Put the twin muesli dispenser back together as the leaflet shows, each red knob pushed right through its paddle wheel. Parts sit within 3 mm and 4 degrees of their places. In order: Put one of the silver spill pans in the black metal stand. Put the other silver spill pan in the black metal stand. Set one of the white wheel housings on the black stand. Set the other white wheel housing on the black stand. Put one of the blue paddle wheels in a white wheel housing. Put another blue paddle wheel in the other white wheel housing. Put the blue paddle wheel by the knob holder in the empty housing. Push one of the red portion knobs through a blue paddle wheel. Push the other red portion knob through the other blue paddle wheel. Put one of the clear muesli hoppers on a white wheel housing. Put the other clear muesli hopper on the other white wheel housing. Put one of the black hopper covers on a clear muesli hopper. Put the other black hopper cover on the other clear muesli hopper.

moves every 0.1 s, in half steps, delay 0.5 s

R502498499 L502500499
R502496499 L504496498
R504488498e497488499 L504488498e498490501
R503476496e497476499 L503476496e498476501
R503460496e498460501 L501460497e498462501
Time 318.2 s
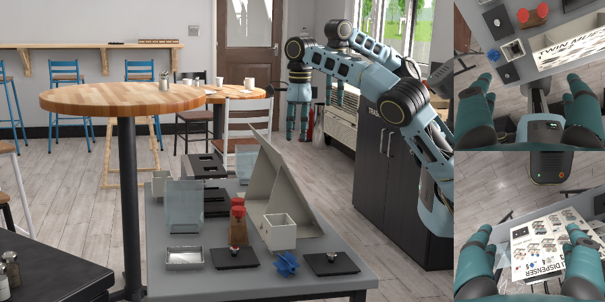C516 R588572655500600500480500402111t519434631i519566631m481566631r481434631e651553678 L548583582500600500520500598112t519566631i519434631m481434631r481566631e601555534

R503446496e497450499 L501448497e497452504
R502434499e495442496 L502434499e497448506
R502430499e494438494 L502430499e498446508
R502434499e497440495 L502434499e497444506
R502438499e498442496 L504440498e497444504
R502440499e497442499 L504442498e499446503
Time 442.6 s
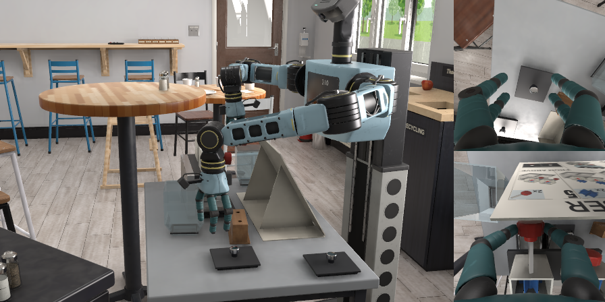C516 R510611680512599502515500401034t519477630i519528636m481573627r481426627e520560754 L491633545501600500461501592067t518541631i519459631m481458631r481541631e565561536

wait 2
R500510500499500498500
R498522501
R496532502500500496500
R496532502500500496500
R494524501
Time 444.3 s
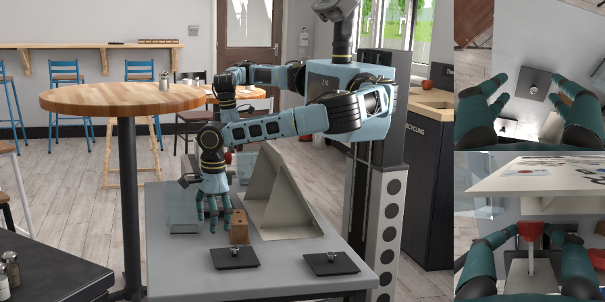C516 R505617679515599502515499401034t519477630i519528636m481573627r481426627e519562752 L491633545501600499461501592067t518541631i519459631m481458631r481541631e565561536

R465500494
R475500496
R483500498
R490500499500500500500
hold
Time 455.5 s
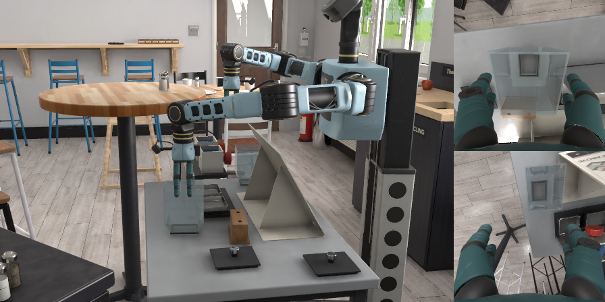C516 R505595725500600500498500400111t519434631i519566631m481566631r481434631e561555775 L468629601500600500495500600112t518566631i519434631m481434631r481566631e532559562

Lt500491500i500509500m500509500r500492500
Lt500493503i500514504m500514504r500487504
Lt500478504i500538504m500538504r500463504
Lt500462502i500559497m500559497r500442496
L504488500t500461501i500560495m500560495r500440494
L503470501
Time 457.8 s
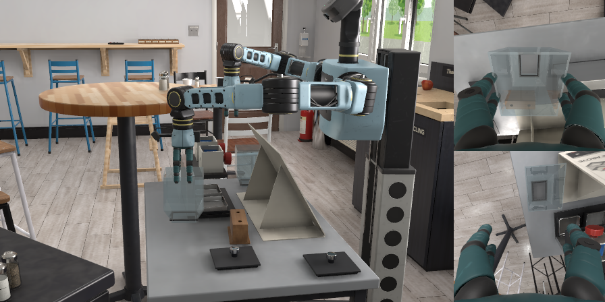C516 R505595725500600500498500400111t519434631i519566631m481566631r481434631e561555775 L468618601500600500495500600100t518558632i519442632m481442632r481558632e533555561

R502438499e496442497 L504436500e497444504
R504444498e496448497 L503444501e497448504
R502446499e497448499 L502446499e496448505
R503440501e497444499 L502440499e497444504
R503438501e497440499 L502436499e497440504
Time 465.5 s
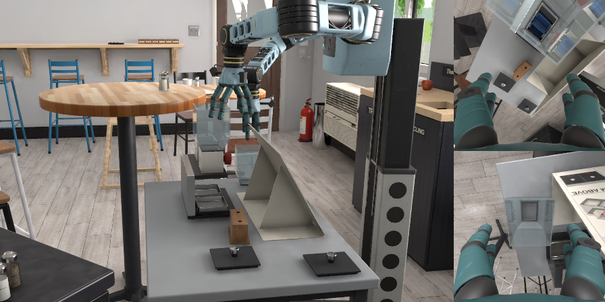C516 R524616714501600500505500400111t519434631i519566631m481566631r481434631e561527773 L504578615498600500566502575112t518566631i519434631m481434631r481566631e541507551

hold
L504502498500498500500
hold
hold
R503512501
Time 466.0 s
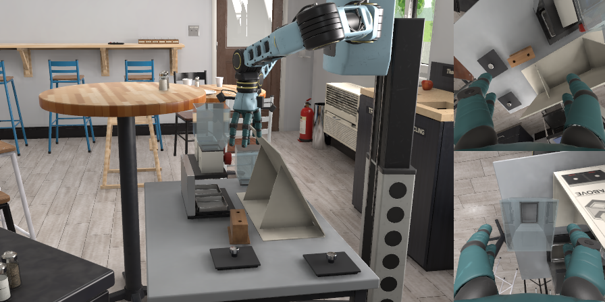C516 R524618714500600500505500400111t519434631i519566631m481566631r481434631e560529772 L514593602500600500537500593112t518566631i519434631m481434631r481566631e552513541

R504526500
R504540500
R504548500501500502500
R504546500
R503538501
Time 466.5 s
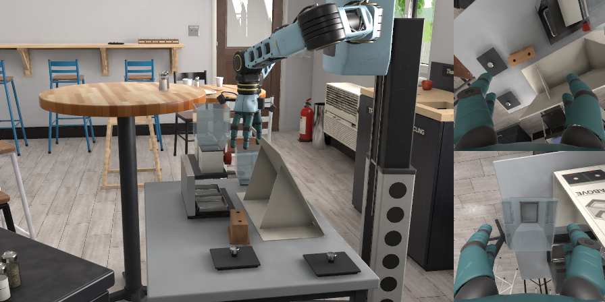C516 R524619714500600500505500400111t519434631i519566631m481566631r481434631e560529772 L514593601500600500535500594112t518566631i519434631m481434631r481566631e553513540

R503524501
hold
hold
R503502501
hold
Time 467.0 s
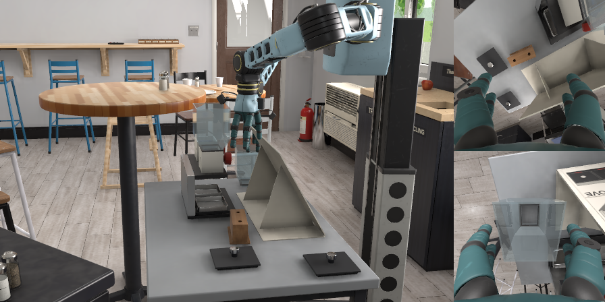C516 R524627714500600500505500400111t519434631i519566631m481566631r481434631e559532770 L514593601500600500535500593112t518566631i519434631m481434631r481566631e553513540

hold
hold
hold
Rt500512500i500488500m500488500r500512500
hold
Rt500510500i500489500m500490500r500510500
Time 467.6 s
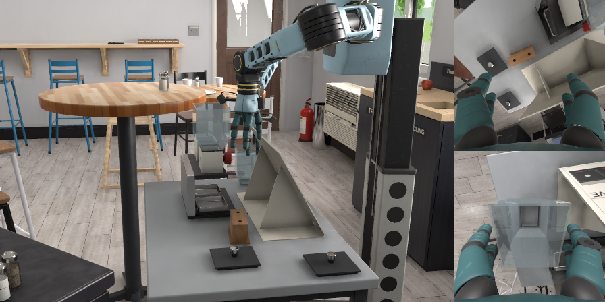C516 R524629714500600500505500400111t519434631i519566631m481566631r481434631e558533769 L514593601500600500535500593112t518566631i519434631m481434631r481566631e553513540

Rt500510504i500480505m500481505r500518505
Rt500525504i500456503m500457503r500541503
Rt500539501i500439495m500439495r500560495
R503486501m500440494
R501460502
R496422502500504500500
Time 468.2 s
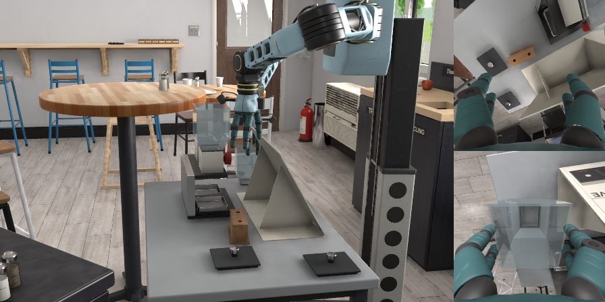C516 R524629714500600500505500400102t519441631i519560630m481560630r481441630e558533769 L514593601500600500536500593112t518566631i519434631m481434631r481566631e553513540

R491384505502508499500
R485354506502516499500e514442525
R473336506504524498500e507436521
R464330501504534498500
R452330497505544497500
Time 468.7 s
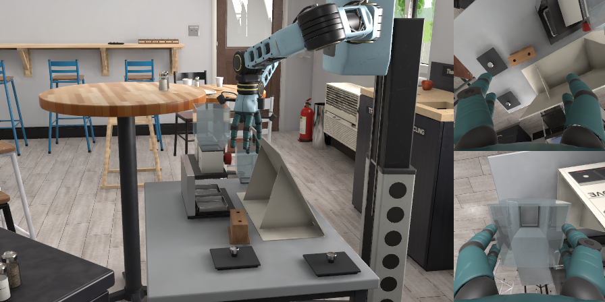C516 R524624714499600500504500400099t519442632i519558632m481558632r481442632e559531770 L514593601500600500535500593112t518566631i519434631m481434631r481566631e553513540

R443338484506554499500
R433352466504564500500
R426372445503574501500
R422394420499582503500e413470434
R421418402497588504500e405474415
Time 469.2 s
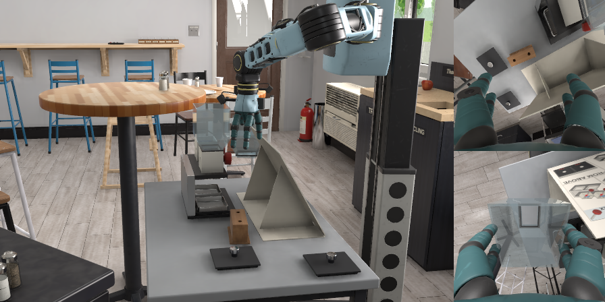C516 R518594715500600502487502401099t519442632i519558632m481558632r481442632e561520774 L514593601500600500535500593112t518566631i519434631m481434631r481566631e553513540

R418442388496590505500
R418462381496590505500
R417476379496590505500
R424490387496586505500
R432500403496574505500
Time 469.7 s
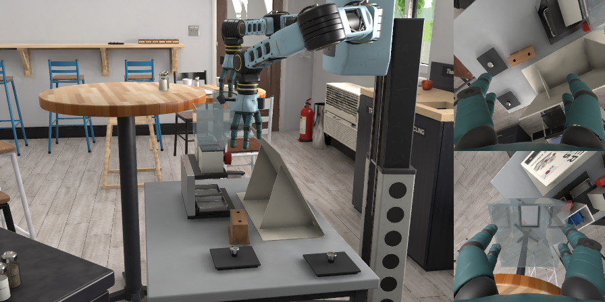C516 R503570704502600504440504420099t519442632i519558632m481558632r481442632e547514764 L514593601500600500536500593112t518566631i519434631m481434631r481566631e553513540

R449512425496556505500
R468526454498536505500
R484530475498520505500
hold
R499510498
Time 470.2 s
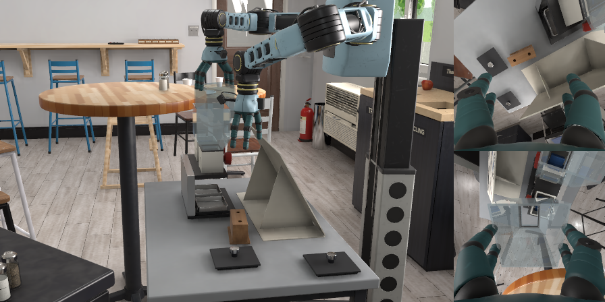C516 R488565684502600502407502463099t519442632i519558632m481558632r481442632e533513747 L514593601500600500536500593112t518566631i519434631m481434631r481566631e553514540

hold
hold
hold
hold
hold
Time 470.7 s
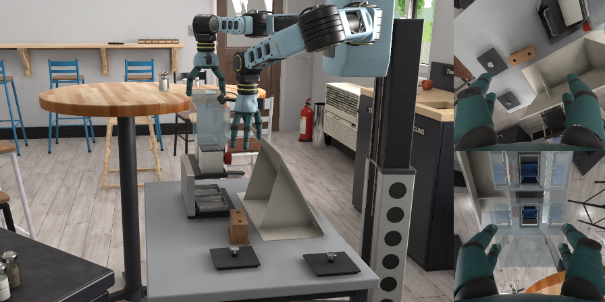C516 R482569675500600500401500484099t519442632i519558632m481558632r481442632e529515736 L514593601500600500536500593112t518566631i519434631m481434631r481566631e553514540

R504498503
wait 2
R505508502502502499500
R505516502
R505522502
R505522502502500499500e499504494
R504520503
R504518503
R504518503
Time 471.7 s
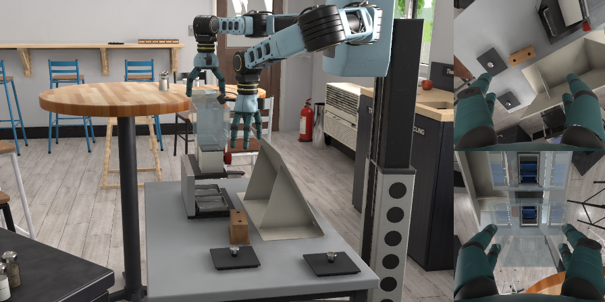C516 R482570675500600501401500484099t519442632i519558632m481558632r481442632e529516736 L514593601500600500535500593112t518566631i519434631m481434631r481566631e553514540

R503514501
R503510501
hold
hold
hold
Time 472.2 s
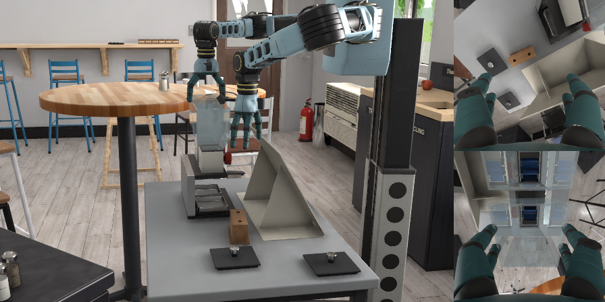C516 R482575675500600502401501484099t519442632i519558632m481558632r481442632e529516736 L514593601500600500535500593112t518566631i519434631m481434631r481566631e553513540

Rt500529502i500454499m500454499r500545499 L522494481502502499500t500495500i500507500m500506500r500494500
Rt500510502i500484503m500484503r500515503 L545488461504502498500t500488500i500513500m500513500r500488500
Rt500499500i500501500m500501500r500499500 L578486430506504499500t500489500i500512500m500512500r500488500
R504496503t500497500i500503500m500503500r500497500 L604488406506506499500t500489500i500512500m500511500r500489500
R504478503t500496500i500504500m500503500r500497500 L622506389505506497500t500489500i500512500m500511500r500489500
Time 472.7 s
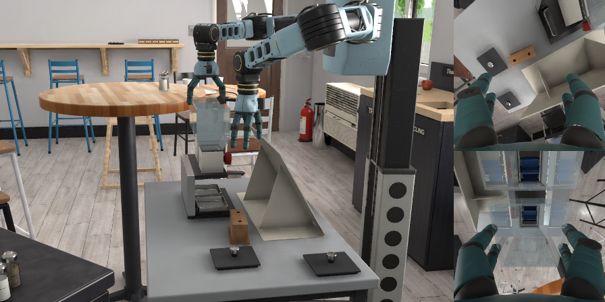C516 R483576675500600502401501484099t519442632i519558632m481558632r481442632e529517735 L514593601500600500535500593112t518566631i519434631m481434631r481566631e553513540

R504456507t500498501r500498501 L628526384t500489500i500512500m500512500r500489500
R511442528t500498501 L625556383499502498500t500489500i500512500m500511500r500489500
R519438558t500498500i500501500m500502500r500498500 L617580385496500500500t500489500i500512500m500511500r500489500e660500508
R528438596497500499500t500498499i500502500m500502500r500498499 L607604391494498501500t500489500i500512500m500512500r500489500e614490512
R536438631t500498499m500502500r500498499 L597620398493496499500t500494500i500505500m500511500r500489500e563482506
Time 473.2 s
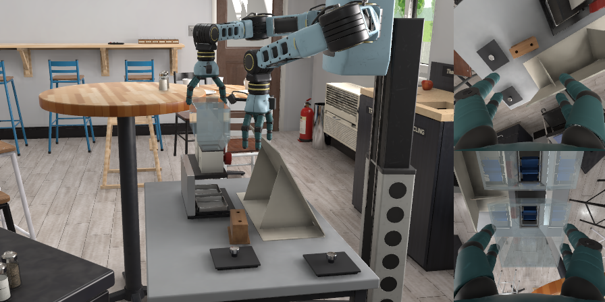C516 R482576675500600502401501484105t519439632i519561631m481561632r481439632e529517735 L523592592500600503537497593089t518553631i519447631m481447631r481553631e568513532

R543440652m500502499r500498499 L587634406493496499500t500495500i500505500m500505500r500495500e504480500
R545442656 L579642411493496499500t500496500i500504500m500504500r500495500e458488491
R541452637 L568650424t500493498i500510498m500509498r500491498e420508487
R533462610 L556652437496498502500t500498500i500501500m500502500r500498500
R523476570 L540636460t500501500i500499500
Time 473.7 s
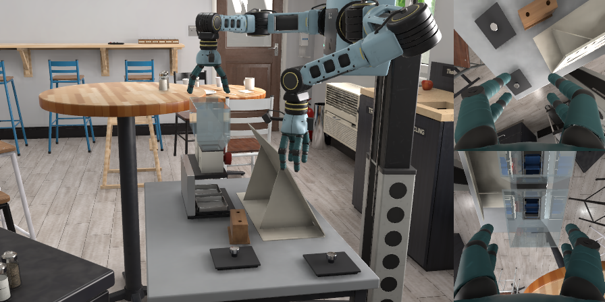C516 R485565684500600501401500484111t519435632i519565631m481565632r481436632e534513747 L548606566500600503538497592051t518533632i519467631m481465631r481535631e605513529

R512488539 L524610478i500498501
L513570491t500501500i500499500r500501500
R504498507500500500500 Lm500499500
hold
hold
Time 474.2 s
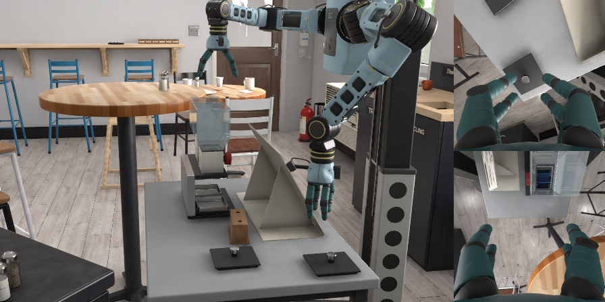C516 R492556709500600500401500484111t519434631i519566632m481566631r481434631e546510763 L561632551501600500536500593038t518527631i519473630m481474631r481527631e595513528

L503500501
hold
hold
L501500502
hold
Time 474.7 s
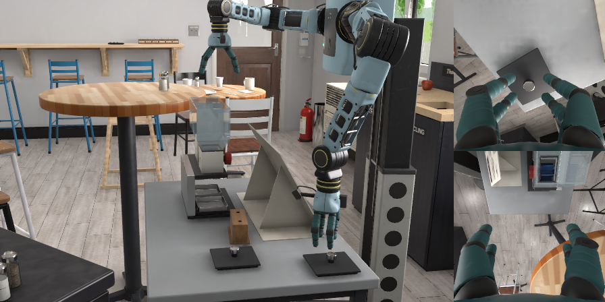C516 R493555714500600500401500484111t519434631i519566632m481566631r481434631e549510766 L563647548500600500536500593042t518529631i519471631m481471631r481529631e584520529

hold
hold
L503512501
R501500502 L503524501
L502540499e475532509
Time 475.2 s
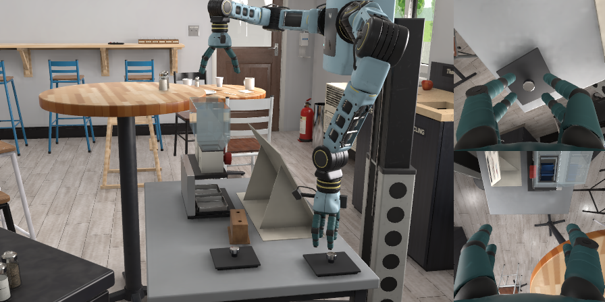C516 R493555714500600500401500484111t519434631i519566632m481566631r481434631e549510766 L563647548500600500536500593042t518529631i519471631m481471631r481529631e584521529

L501548502e475540512
L501546502
L504538503
L503524501
hold
hold
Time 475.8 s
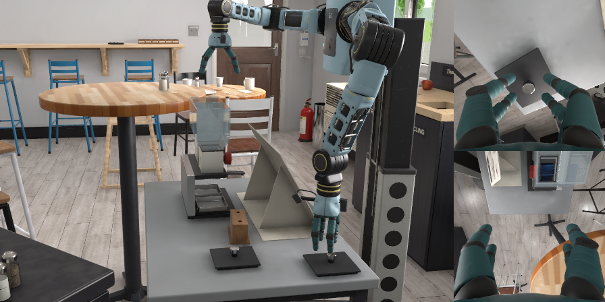C516 R493555714500600500401500484111t519434631i519566632m481566631r481434631e549510766 L564650548500600500536500593042t518529631i519471631m481471631r481529631e582523530

hold
hold
hold
hold
L501498502
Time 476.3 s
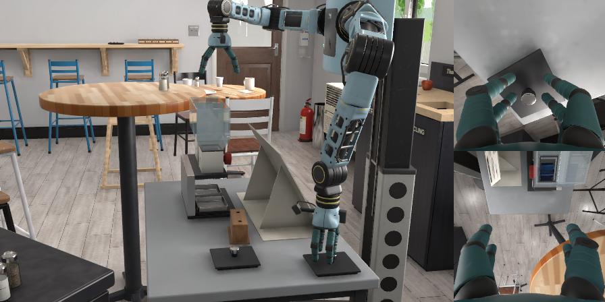C516 R493555714500600500401500484111t519434631i519566632m481566631r481434631e549510766 L564657548500600500536500593042t518529631i519471631m481471631r481529631e578529532

hold
hold
Lm500511501r500489501
Lm500516498r500485498
Lm500516497r500484497
Lm500517495r500484496
Lm500518493r500483494
Lr500483494
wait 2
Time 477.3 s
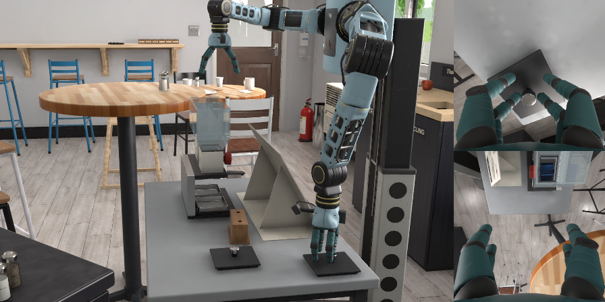C516 R493555714500600500401500484111t519434631i519566632m481566631r481434631e549510766 L563657548500600500536500593042t518529631i519471631m481481631r481519631e578529532

hold
L501474502
L499446503500502500500
L493406508500504500500
L487376514500508500500
L476352522502512499500
L464340529502518499500
L452336538504524498500
L445338544504528498500
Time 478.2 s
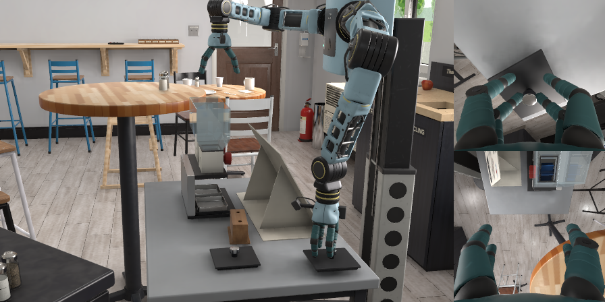C516 R493555714500600500401500484111t519434631i519566632m481566631r481434631e549510766 L563650548500600499537501593042t518529631i519471631m481482631r481518631e582524530

L439342552504532498500
L434346559502536499500
L430354568502540499500
L425362580502542499500
L423374593502546499500
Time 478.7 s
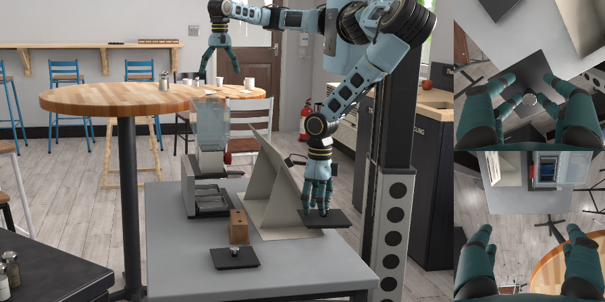C516 R493555714500600500401500484111t519434631i519566632m481566631r481434631e549510766 L555620554500600500547500588042t518529631i519471631m481482631r481518631e599508528

L422384603502550499500
L421396614502552499500
L421406621503554501500
L421416630501556502500e338544525
L420422636501556502500e331532541
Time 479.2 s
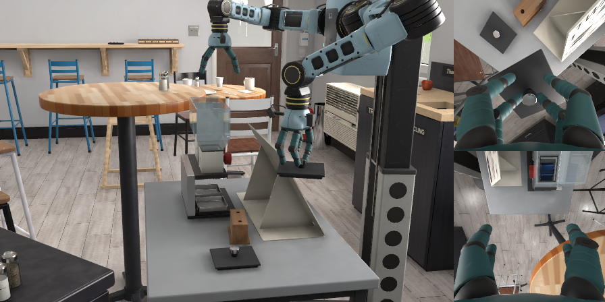C516 R493555714500600500401500484111t519434631i519566632m481566631r481434631e549510766 L542594565501600501566499575042t518529631i519471631m481482631r481518631e602505529

L419428639501558502500
L417434639501558502500
L418442641500558504500
L416448642500558504500
L416456645500558504500
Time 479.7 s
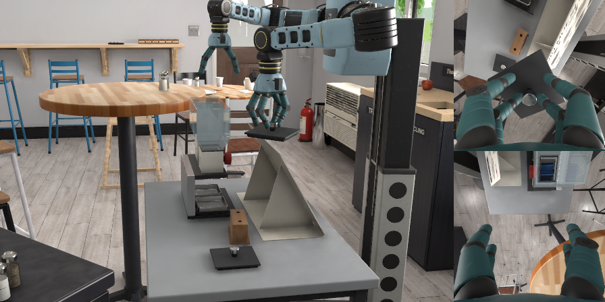C516 R493555714500600500401500484111t519434631i519566632m481566631r481434631e549510766 L525574591501600502590498544042t518529631i519471631m481482631r481518631e573515531

L415464643499558503500
L415474643499556503500
L418480637499554503500
L428486618499548503500
L442494594500538504500
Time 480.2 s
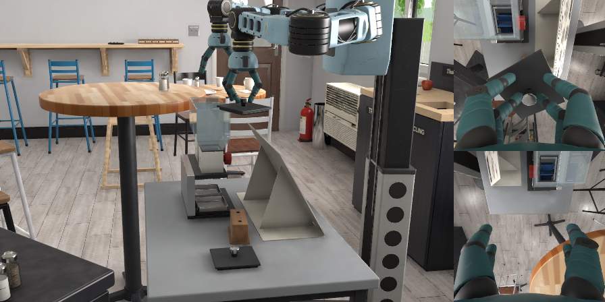C516 R493555714500600500401500484111t519434631i519566632m481566631r481434631e549509766 L507563618501600501600499506042t518529631i519471631m481482631r481518631e542517550

L461508562502526504500
L478522535502514504500
L490522515
hold
L500506500501502502500
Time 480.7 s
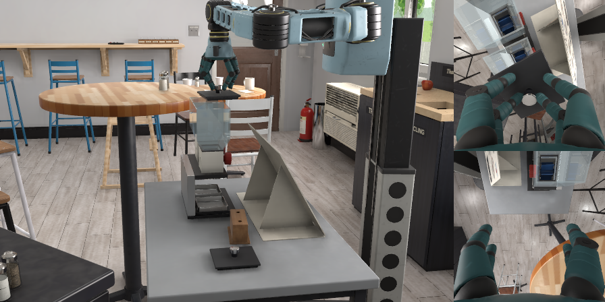C516 R493555714500600500401500484111t519434631i519566632m481566631r481434631e549509766 L493559642502600499596498473042t518529631i519471631m481482631r481518631e528515572

hold
hold
hold
hold
hold
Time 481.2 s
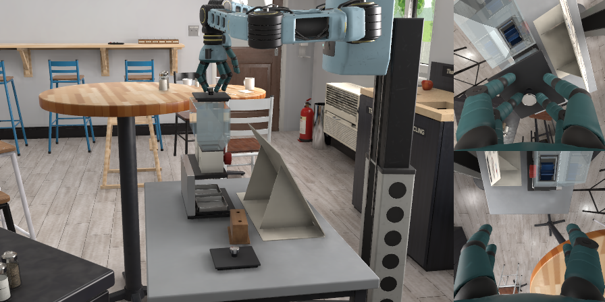C516 R493555714500600500401500484111t519434631i519566632m481566631r481434631e549509766 L489562648500600500594499465042t518529631i519471631m481482631r481518631e525515582

L503498496
L504498495
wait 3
L502508495506498506500
L502518492510498510500
L502524492511498512500
L504522491509500509500
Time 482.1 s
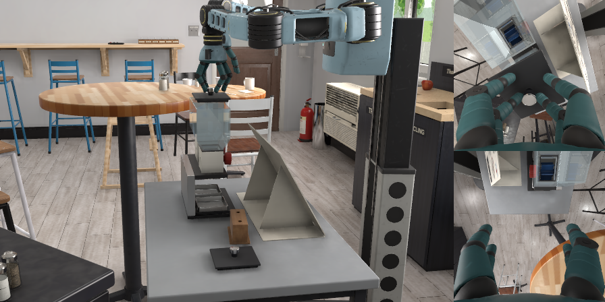C516 R493555714500600500401500484111t519434631i519566632m481566631r481434631e549509766 L489562648500600500593500464042t518529631i519471631m481482631r481518631e525515581

L505516493
L506510494504500503500
L507504496500500500500
L509502495499500498500
L505504497494500494500
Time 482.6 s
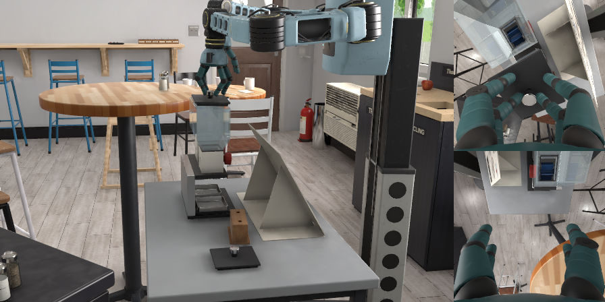C516 R493555714500600500401500484111t519434631i519566632m481566631r481434631e549509766 L488565648496600504594506465042t518529631i519471631m481482631r481518631e526517578

L502506499491500489500
L498510501491500487500
L497510504491500489500
L499508503493500492500
hold
